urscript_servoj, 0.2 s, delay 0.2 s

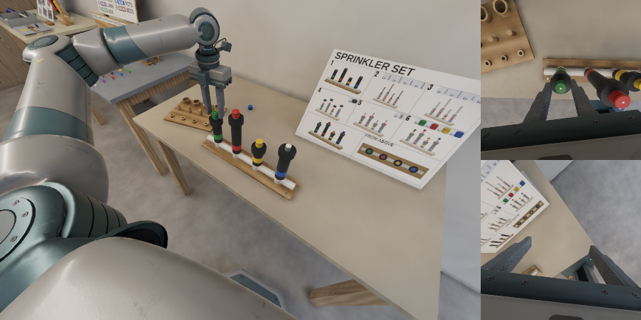R joints 142 40 -128 82 -53 96 -93, 603 -347 418, 0 0 -100, -83 -55 0, 128. L joints 98 61 -88 106 96 -97 46, 565 382 181, 0 0 -100, 0 -100 0, 42. Torso joints 651. Base. Camera 123 37 571, 56 31 -77, 48 -88 0
servoj([2.4788, 0.6987, -2.2343, 1.4348, -0.9333, 1.6679, -1.6196]) # right
rq_move(0) # right
servoj([1.7026, 1.0630, -1.5412, 1.8527, 1.6733, -1.6902, 0.7998]) # left
rq_move(172) # left
set_torso([0.651])
set_base([0.000, 0.000, 0.0000])

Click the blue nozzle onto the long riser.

servoj([2.4779, 0.6993, -2.2347, 1.4363, -0.9340, 1.6663, -1.6190]) # right
servoj([1.7528, 1.0418, -1.5510, 1.8244, 1.7053, -1.7173, 0.7964]) # left
set_torso([0.652])
set_base([0.000, 0.000, -0.0002])
